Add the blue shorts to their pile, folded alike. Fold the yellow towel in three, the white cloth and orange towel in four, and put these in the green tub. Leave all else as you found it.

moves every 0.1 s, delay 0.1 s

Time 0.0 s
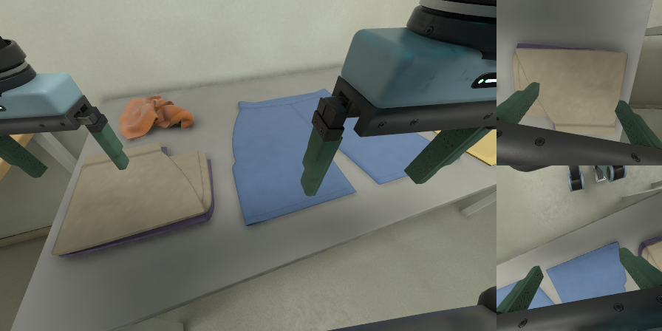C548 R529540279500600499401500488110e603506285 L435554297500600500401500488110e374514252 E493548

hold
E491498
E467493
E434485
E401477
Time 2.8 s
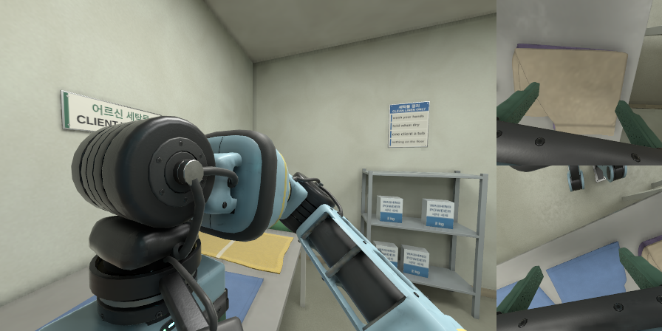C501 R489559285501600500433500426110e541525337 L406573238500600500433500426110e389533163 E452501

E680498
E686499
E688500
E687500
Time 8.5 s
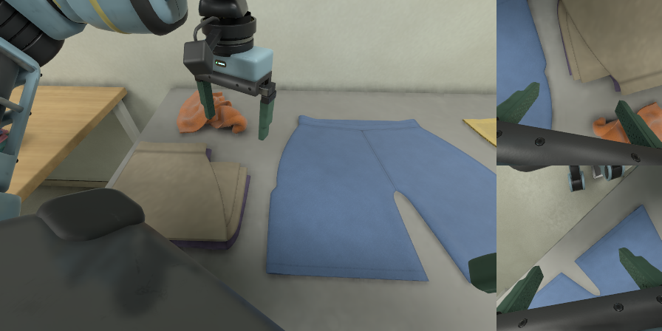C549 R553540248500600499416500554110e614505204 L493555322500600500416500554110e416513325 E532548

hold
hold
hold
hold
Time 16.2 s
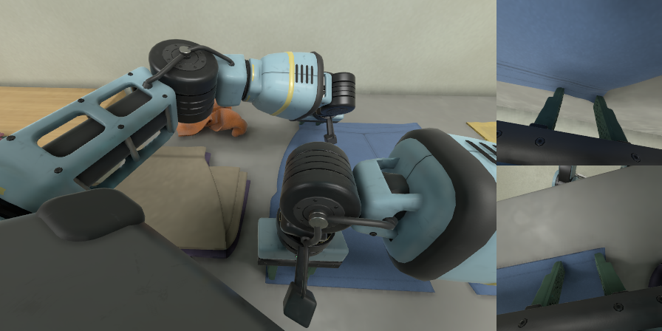C548 R516594268500599483400501504037e588533251 L550592378506577564400500509035e474534324 E532548

R504503500499500501490 L503502500500500500490
R504503499499500500490 L503503500499500500492
R503503499500500500490 L504503500499500500490
R503503499 L504503500
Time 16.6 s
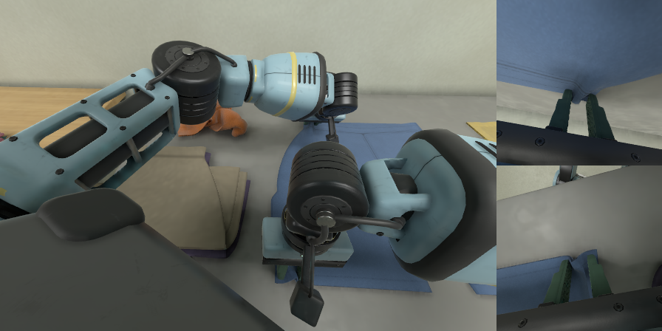C548 R517594268499598483400500504018e590534250 L552592378506577564400500509017e475535323 E532548

R503503499499500500492 L504503500500500500492
R504503500499500500492 L504503501500500500492
R504503499 L504503501500500500495
R504503499 L504503500499500500495
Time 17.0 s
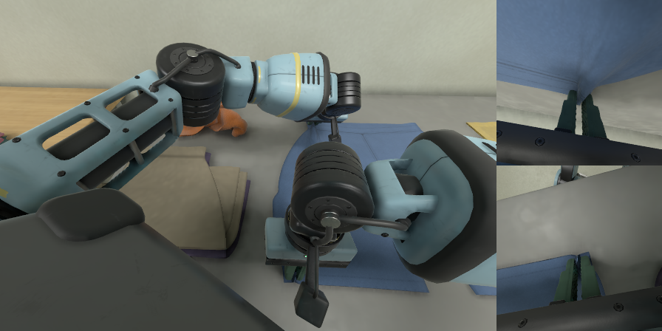C548 R518594268499599483400500504007e591534249 L553592378506576564400500509008e477535322 E532548

R504503499 L503504500
L502504501
hold
hold
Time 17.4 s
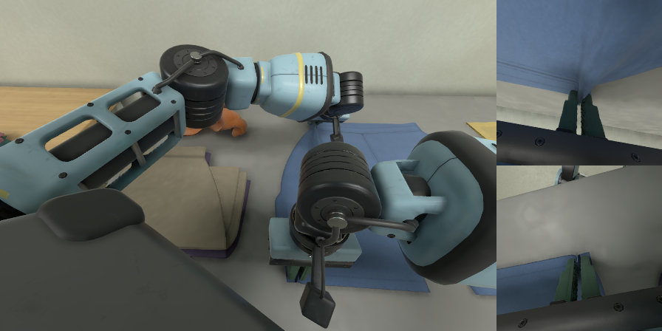C548 R519594268499599483400500504007e592534249 L554592378506577564400500509007e477535322 E532548

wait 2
R502493499 L501500500
R503483499498500500500 L502496500
R504472500498500500495 L503490500
R506465500497500500500e502479495 L503485500e501489497
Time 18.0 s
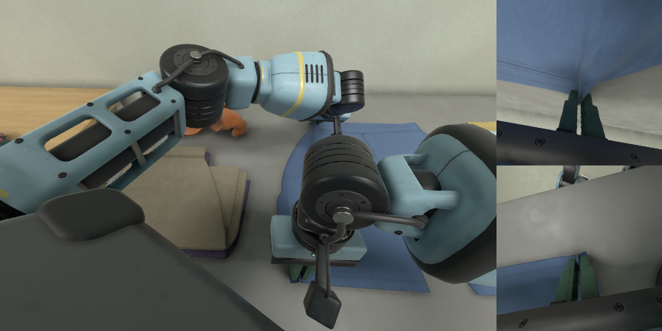C549 R520589267499598481400500504006e592531248 L554591378506577564400500509007e477535321 E532548

R509462499497500500500 L503483500
R510462500497500500500 L503484500
R512464500497500500500 L504486499
R514465500496500500500 L505485500
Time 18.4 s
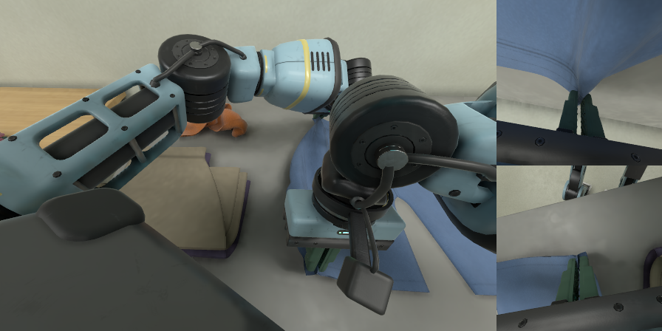C549 R525571268499597477400500504004e594523245 L556584377506577564400500509007e479531320 E532548

R518466499496500500500 L507485499
R521467499496500500500e508478485 L508486499
R524468499497500500500e507470481 L509487499
R524470499497501500500e507478483 L509487499
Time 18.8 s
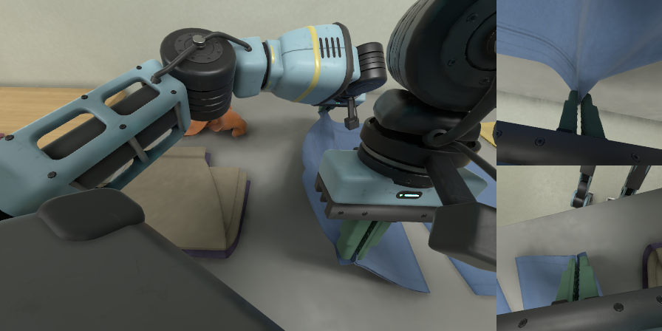C549 R532558267498596473400499504004e597514239 L559578377506577564400500509007e482529318 E532548

R526472499496501500500e508485484 L509487499
R528474499496502500500e507482482 L509488500
R529475499497503499500e508484481 L510488499
R529477499498503499500e508490484 L510488499
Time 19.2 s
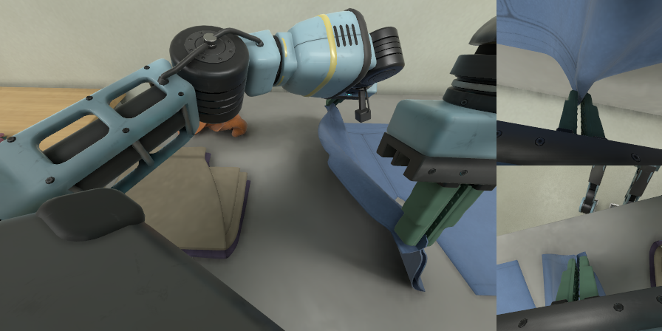C549 R544546267497595468400499507004e600507231 L562573377506577564400500509007e488528314 E532548

R525483499498502500500e507495488 L508491499
R518488499498501500500 L506495500
R510494500 L503498500
hold
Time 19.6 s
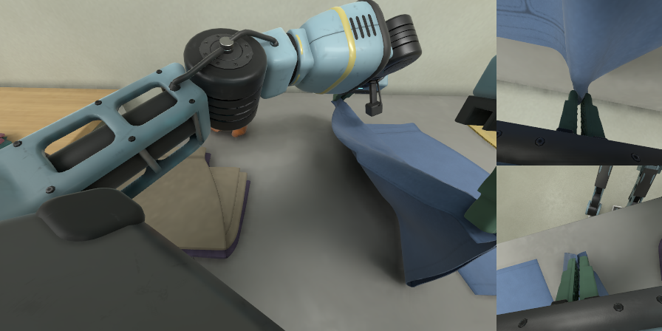C549 R553540267496594466400500509004e602505227 L566570376506577564400500509007e492528310 E532548

hold
hold
hold
hold
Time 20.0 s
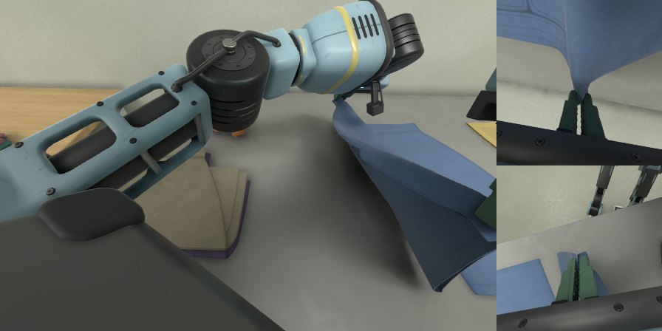C549 R553540267497594466400500509004e602505227 L566570376506577564400500509007e492528310 E532548

hold
hold
hold
hold
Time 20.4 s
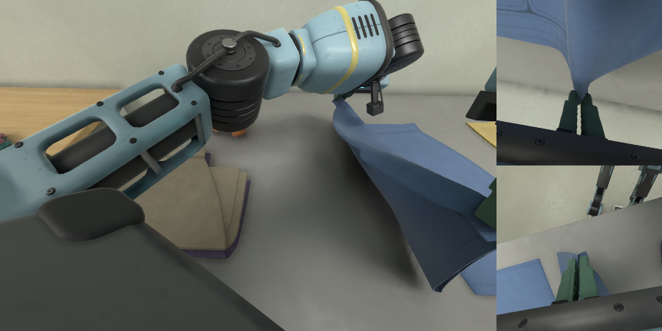C549 R553540267497594466400500509004e603505227 L566570376506577564400500509007e492528310 E532548

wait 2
B500499500
B501496501
B503491503
L501500500 B505486504
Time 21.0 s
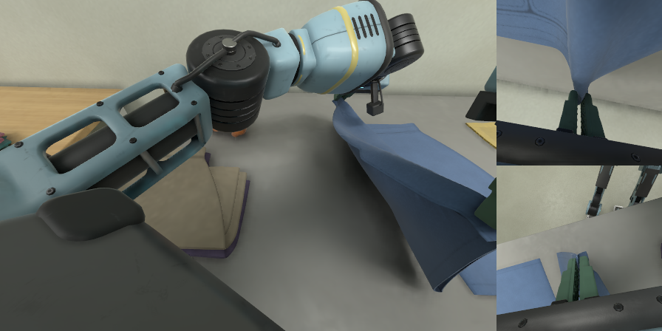C549 R553539267497594466400500509004e603505227 L566569376506577564400500509007e492528310 E532548

B506482505
B508478507
B509475508
B510472509
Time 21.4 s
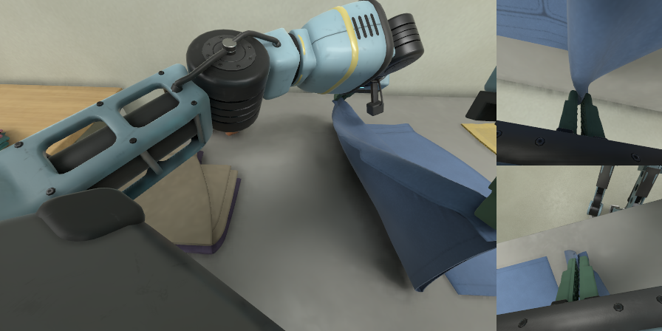C549 R553540267497594466400500509004e603505227 L566569376506577564400500509007e492528310 E532548

B511469509
B512466510
B512464511
B513463511
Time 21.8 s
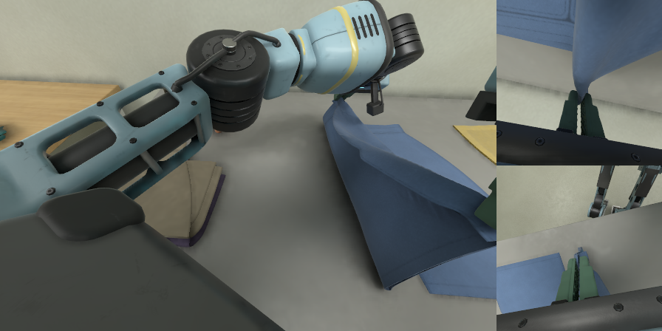C549 R553540267497594466400500509004e601505227 L566570376506577564400500509007e490528311 E532548

B513462511
B513462511
B513462512
B513463512
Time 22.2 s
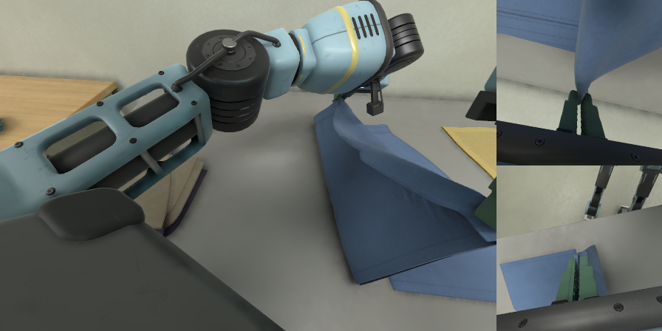C549 R553540267497594466400500509004e601505227 L566570376506577564400500509007e490528311 E532548

B513464511
B512466510
B511468509
B510471508
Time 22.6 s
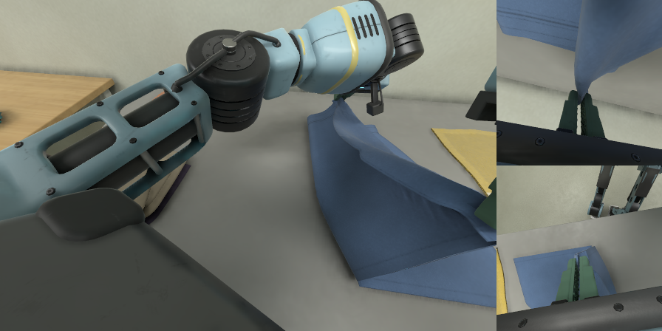C549 R553540267497594466400500509004e602505227 L566570376505577564400500509007e491528310 E532548

B509475508
B508479507
B506482506
B505486504
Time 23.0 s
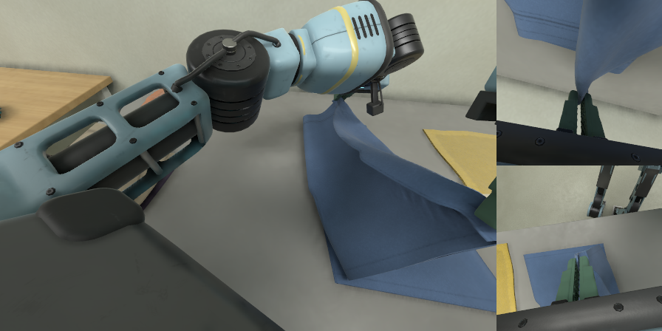C549 R553540267497594466400500509004e602505227 L566570376505577564400500509007e491528310 E532548

R499499499 B503490503
B502495501
hold
hold
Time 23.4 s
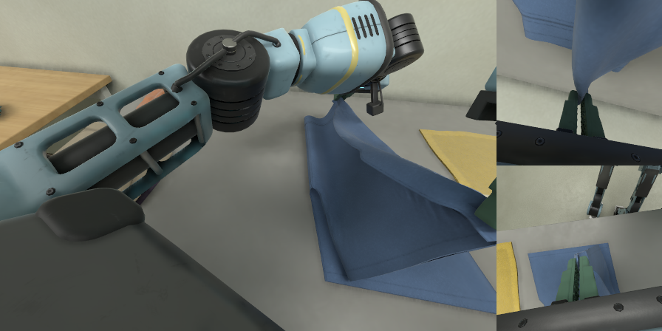C549 R553539267497594466400500509004e602505227 L566570376505577564400500509007e492528310 E532548

hold
hold
hold
hold
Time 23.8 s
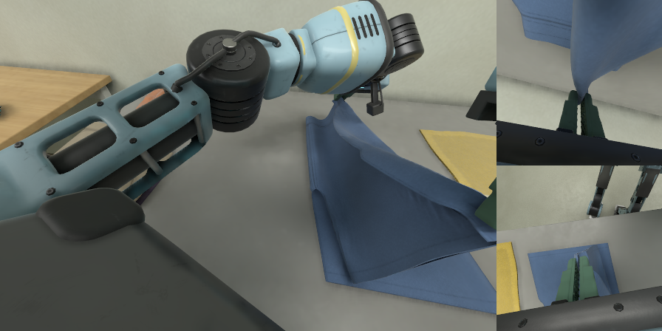C549 R553539267497594466400500509004e602505227 L566570376506577564400500509007e492528310 E532548

hold
hold
hold
hold
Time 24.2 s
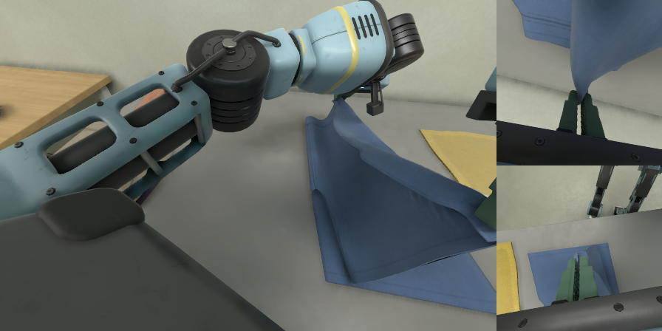C549 R553539267497594466400500509004e602505227 L566570376506577564400500509007e492528310 E532548

hold
hold
hold
R507506498502501501500 L503502499500502500500
R514512496504502503500 L506504498501504500500
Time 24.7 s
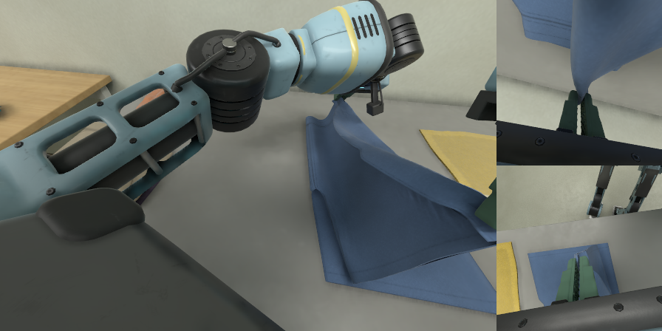C549 R554540267497594466400500510004e604506226 L566570376506577564400500509007e492528310 E532548

R522520494505504505500 L510506497501507500500
R526525493507505506500 L512507497501508499500
R527528493508505506500e527522465 L511509498501509499500
R526528493508505506500e523521465 L511511498501509500500
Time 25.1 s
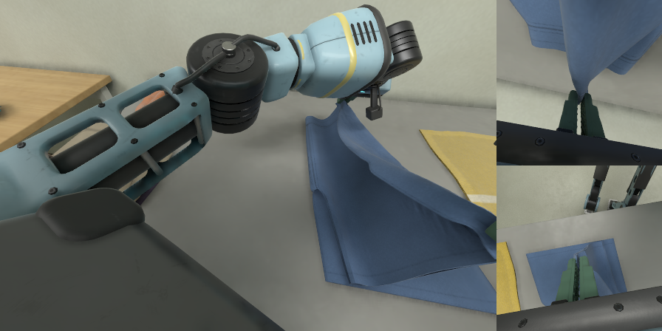C549 R563549264488596476402491515004e614515214 L570572375513576564402500520007e491530311 E532548

R524529494507504506500e520522466 L509511499501507500500
R524531495507502506500 L508512499501505500500
R523531495507502505500 L507512499501504499500
R522532496507502505500 L507514499501504499500
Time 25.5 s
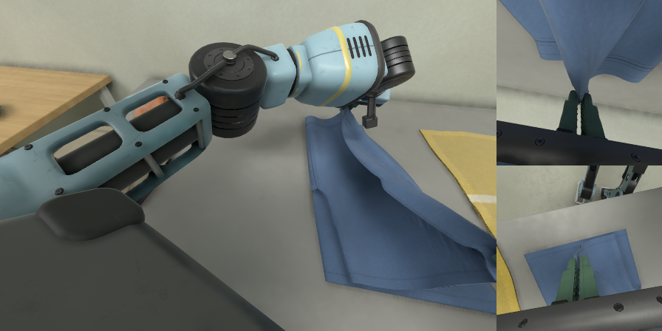C549 R573562262479597487404481518004e622525201 L574577374519575563404500529007e491533311 E532548

R520533496508501506500 L506514500501504500500
R519533496507501506500 L506514500500503500500
R515527497506501504500 L504512500500503500500
R510518498504501503500 L503509500
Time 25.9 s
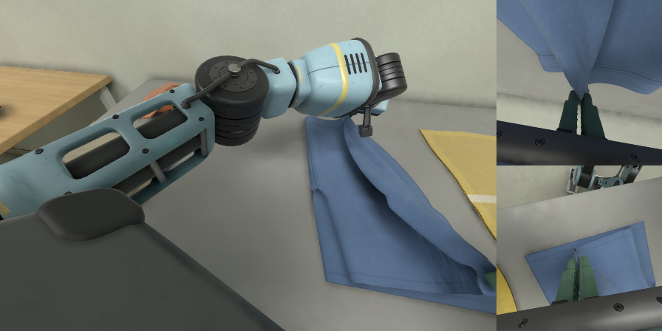C549 R582577260470595499406471518004e625535189 L577584374523575562406500535007e492537311 E532548

R504509499 L500504501
hold
R500500500500500500500
hold
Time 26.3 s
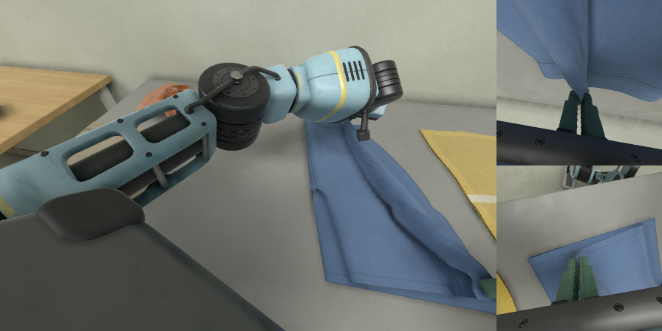C549 R584580259469595500407469518004e625536187 L577585374523575562406500535007e492538311 E532548

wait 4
R495493501499500499500e499493506 L498497500
R489485502498500498500e498487512 L497494501
R482477503497499496500 L494491501
R477472504495499496500 L493489501
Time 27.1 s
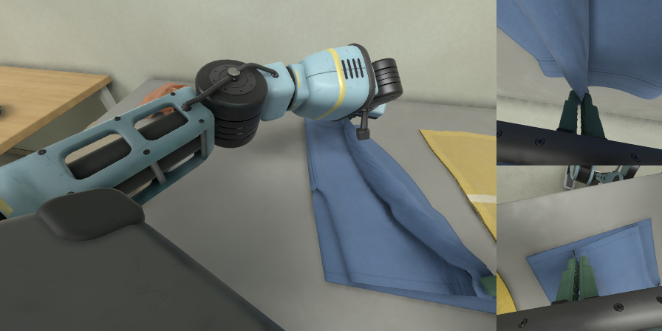C549 R579574260472596498406473518004e625532191 L576583374523575562406500535007e490536312 E532548

R475470505495499496500 L493488501
R475471505495499496500 L493489501
R475472505495499496500 L492489501
R473472506495499495500 L492488501
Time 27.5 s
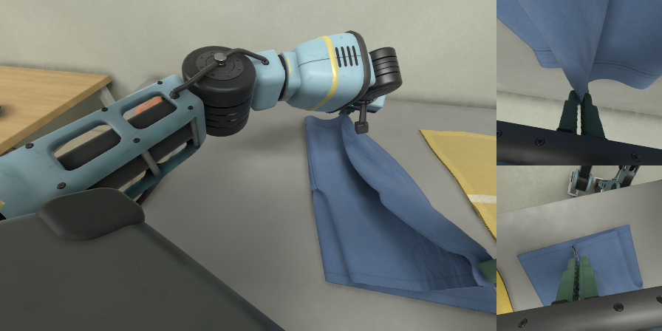C549 R570563262477597491404479518004e621524204 L573579374523575562406500535007e486532316 E532548

R472473506495499495500e484475529 L492489502e490490505
R472475506494500496500e481474528 L492489502e490490504
R472475506493500497500 L491489501e490491506
R472476506492499497500 L491490501
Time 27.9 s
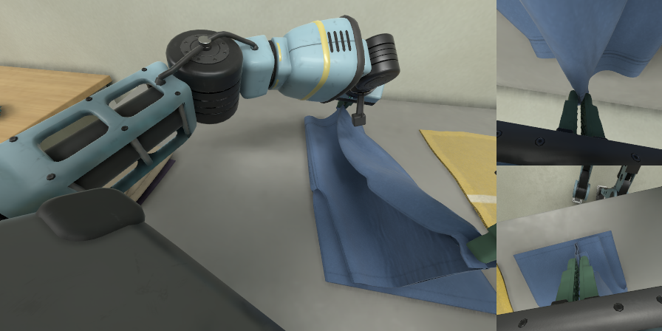C549 R558551265484597483403487519004e613513217 L570574375523574562406500535007e482528318 E532548

R471477506492499497500 L491489502
R469477507492499496500 L491490502
R469478507492500496500 L491490502
R470479507492500497500e469483525 L491490501
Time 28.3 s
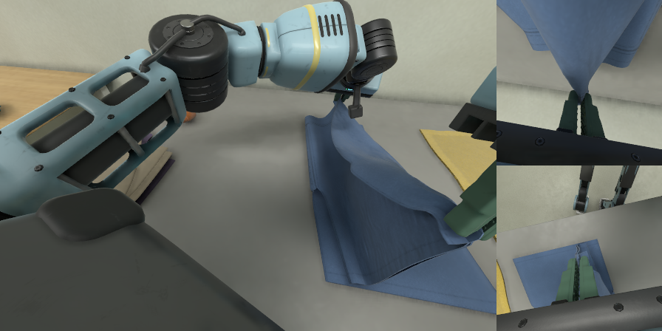C549 R546541268490595471402495519004e600505230 L565569376523575562406500535007e477525320 E532548

R476484505493500498500e474487519 L493493501
R483489504496499498500e481491513 L495496501
R492495502498499499500e491497506 L497498501
R497498500499500500500e497498501
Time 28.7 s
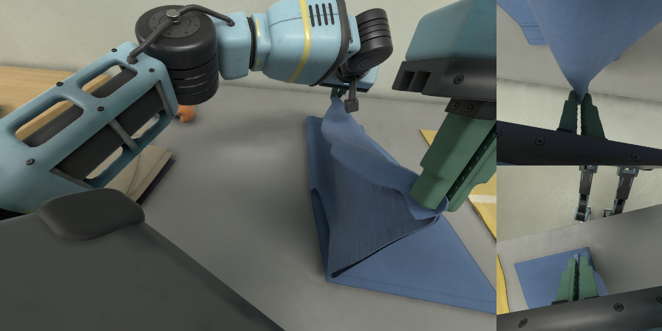C549 R536535270493593463402500518004e592501236 L563567376523575562406500535007e475524321 E532548

hold
hold
hold
hold
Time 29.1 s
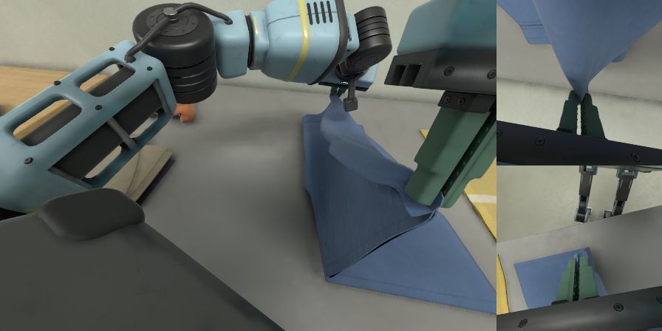C549 R536535270493593463402500519004e592501236 L563566376523575562406500535007e475524321 E532548

hold
hold
hold
hold
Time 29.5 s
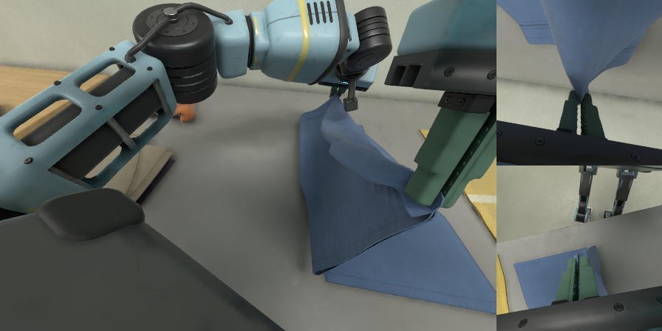C549 R536535270493593463402500519004e592501236 L563566376523575562406500535007e475524321 E532548

hold
hold
hold
hold
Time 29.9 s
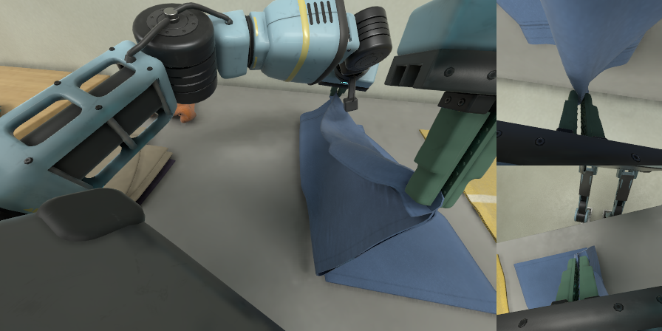C549 R536535270493593463402500519004e592501236 L563566376523575562406500535007e475524321 E532548

R507504499501500500500 L502502500
R514509497503500499500 L504504499
R522514495504500499500 L507506499
R526517494504500499500 L507507499
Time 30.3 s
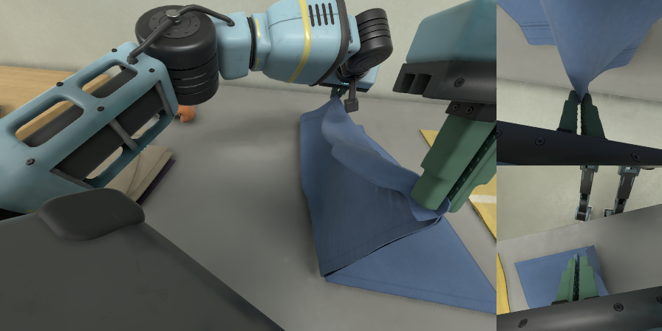C549 R540538269493594466402500519004e597503233 L564567376523575562406500535007e476525320 E532548

R527520494504500499500e523511481 L507508499
R526521494505500499500e522511480 L508508499
R525522494505500499500e521512480 L508508499
R525522495504500499500e519513481 L508509499
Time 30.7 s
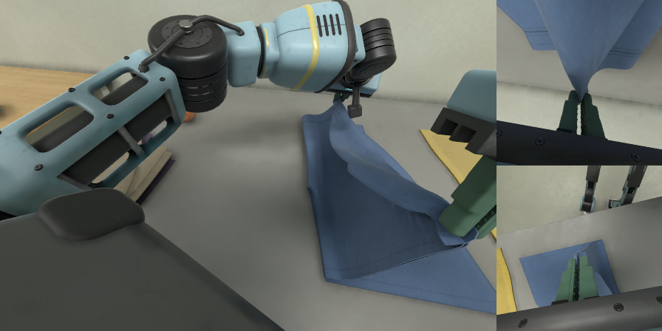C549 R552546267494596472402500519004e606509224 L567571376523575562406500535007e480527319 E532548

R524523496504500499500e518514481 L507510499
R524524496505500499500e517515481 L507509499
R523524495505500499500e516514480 L508508499
R523524495505500498500 L507510499
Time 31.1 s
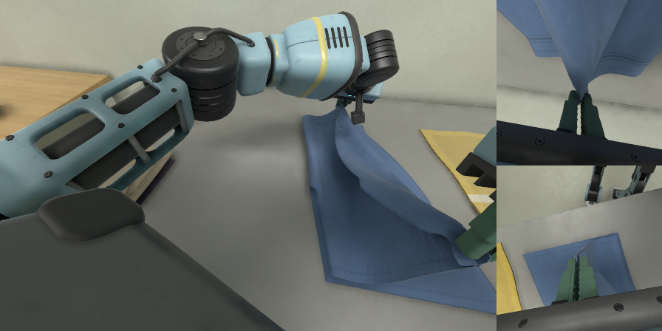C549 R562557264496598479402500519004e614515216 L570575375523575562406500535007e484530317 E532548

R523525495504500498500 L507511499
R523525496504500499500 L507510500
R522525496504500500500 L507510500
R523526495504500499500 L507510499
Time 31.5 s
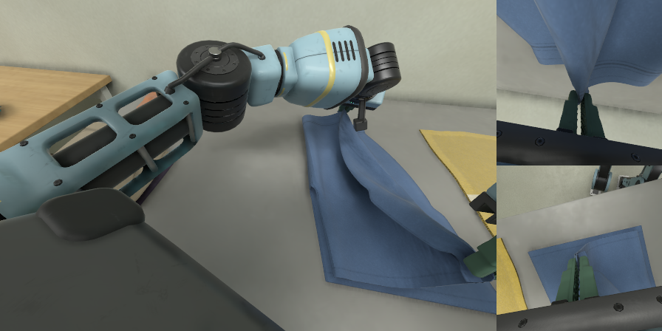C549 R572567262497599485402500519004e619522208 L573579375523575562406500535007e488534314 E532548

R522526496504500499500 L507510499
R522526496504500499500e508512479 L507511499
R521526496504500499500 L506512499
R520525496504500499500 L506511499
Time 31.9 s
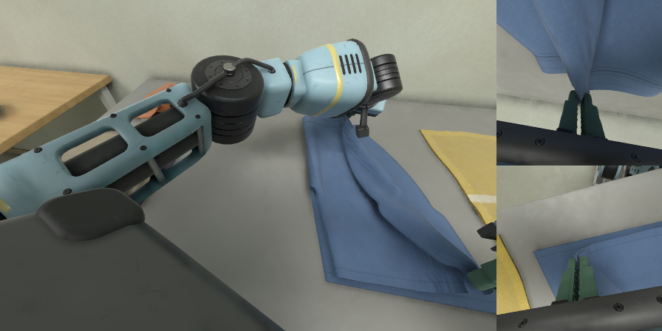C549 R582580260498600492402500518004e623528199 L576584374523575562406500535007e492537311 E532548

R516520497 L505509500
R511515498502501499500 L504507500
R506507499
hold
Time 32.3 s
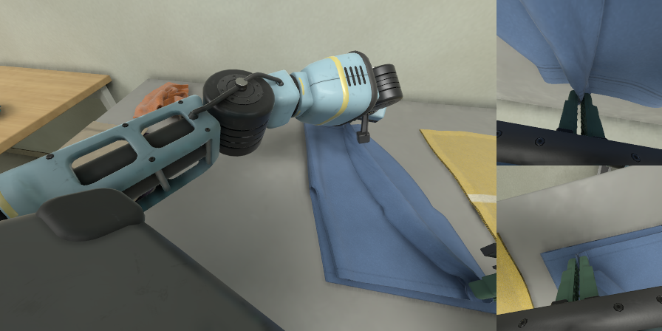C549 R587587259499600495402500519004e624532194 L578587374523575562406500535007e494539309 E532548

L500500500
hold
hold
R503504499 L502503500501503500500
R506508498 L504505500501505500500
